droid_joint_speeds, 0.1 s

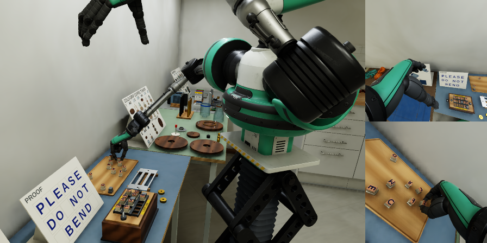R joints -13 81 -27 91 30 -21 67, 377 -526 29, 0 0 -100, 95 -33 0, 2, tips 15 34 124, 16 59 125, 6 44 71, -10 40 64, -21 39 57. L joints 102 43 -56 105 83 -95 68, 453 83 596, 0 -35 -94, -100 0 0, 96, tips 15 12 123, 21 -106 124, 4 -106 125, -13 -107 122, -28 -104 102. Torso joints 348. Base. Camera 524 677 611, -34 -89 -31, -94 34 6

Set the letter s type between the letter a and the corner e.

[-0.19, 0.30, 0.11, 0.23, -0.06, -0.02, 0.34, 1.00, 0.001, 0.009, -0.004, 0.000, 0.000, 0.000, 0.000, 0.000, 0.000, 0.000, 0.000, 0.000, 0.000, 0.005, -0.011, 0.00, 0.00, 0.00, 0.00, 0.00, 0.00, 0.00, 0.00, 0.000, 0.000, 0.000, 0.000, 0.000, 0.000, 0.000, 0.000, 0.000, 0.000, 0.000, 0.000, 0.000, 0.000, 0.000, 0.000, 0.000, 0.000, 0.00]
